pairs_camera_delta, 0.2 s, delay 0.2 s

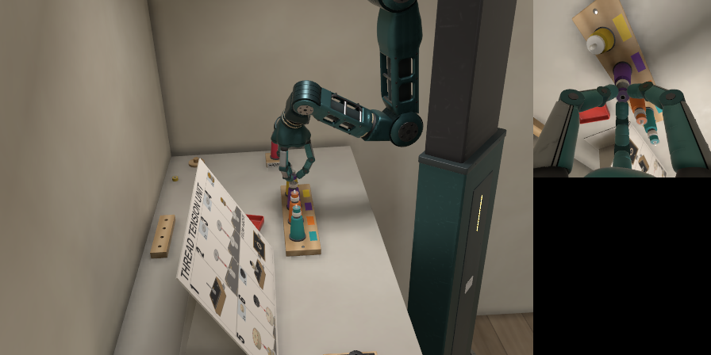R 68 -9 1473, 6 88 48, 54 38 -76, 15, tips 0 -15 151, 14 8 151, -13 8 151. Base. Camera 822, -6 -88 -48

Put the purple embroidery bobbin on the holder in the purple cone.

position x=+1 y=+10 z=+5 grip=-14 thumb thumb_x=+0 thumb_y=+12 thumb_z=-6 index index_x=-16 index_y=-10 index_z=-9 middle middle_x=+16 middle_y=-9 middle_z=-9 | base forward=+0 left=+0 turn_left=+0.0
